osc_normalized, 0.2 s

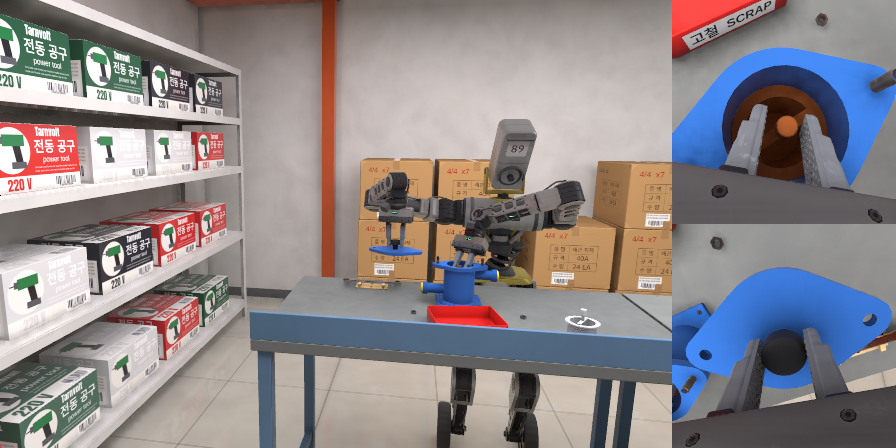R 423 -385 1048, 0 0 -100, -12 -99 0, 33. L 380 -166 959, 53 -33 -78, -53 -85 0, 30. Base. Camera 2009 -240 1384, -96 -21 -17, -22 98 1

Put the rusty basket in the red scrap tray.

[0.000, 0.000, 0.000, 0.000, 0.000, 0.000, 1.00, 0.000, 0.000, 0.000, 0.000, 0.000, 0.000, 1.00, 0.000, 0.000, 0.000]
